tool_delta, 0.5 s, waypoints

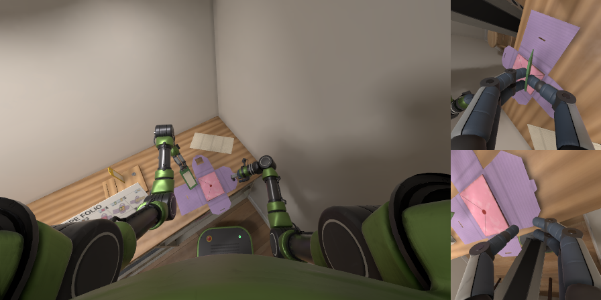R 73 869 335, -33 94 2, 94 32 14, 22, tips 0 -20 146, 12 19 147, -12 19 147. L -242 779 371, 40 74 -54, -59 66 47, 0, tips 0 9 144, 12 -5 146, -12 -6 146. Base. Camera 1776, 0 85 53, 100 0 0

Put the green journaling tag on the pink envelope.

R500500500500500500501t500500500i500500500m500500500 L440454585523516534501t500489495i500511495m500511495
